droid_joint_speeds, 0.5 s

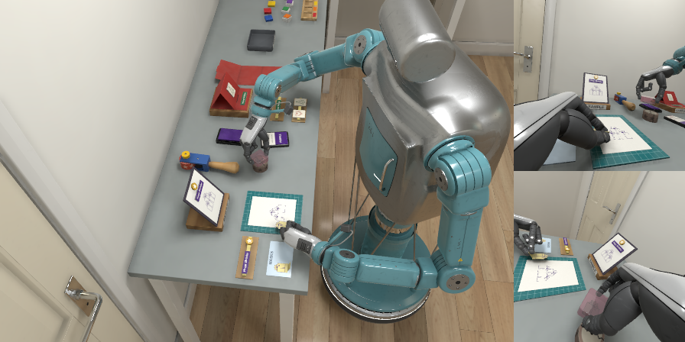R joints 33 45 -28 123 55 -74 30, 453 -162 86, -11 27 -96, 92 39 0, 27, tips 15 17 124, 15 72 125, 6 45 63. L joints 1 22 -11 113 77 -46 -4, 418 76 38, -4 -84 -54, -93 23 -30, 0, tips 15 -40 125, 17 -50 125, 6 -45 67. Torso joints 282. Base. Camera 632 724 1157, -12 -61 -78, -97 25 -5

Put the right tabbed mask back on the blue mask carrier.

[0.00, 0.00, 0.00, 0.00, 0.00, 0.00, 0.00, 0.88, 0.000, 0.000, 0.000, 0.000, 0.000, 0.000, 0.000, 0.000, 0.000, 0.03, 0.14, 0.23, -0.28, 0.48, -0.14, -0.38, 1.00, 0.000, 0.000, 0.000, 0.000, 0.000, 0.000, 0.000, 0.000, 0.000, 0.000, 0.000, 0.000, 0.000]
